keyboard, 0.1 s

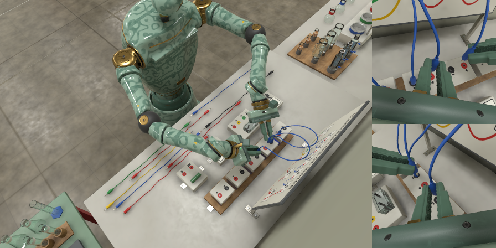R 179 908 405, 80 57 19, 23 0 -97, 10. L 236 912 464, 19 58 -79, -97 0 -24, 10. Base. Camera 1854, -9 85 51, 99 11 0

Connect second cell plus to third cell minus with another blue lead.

R> f2 x10 L> f1 x10
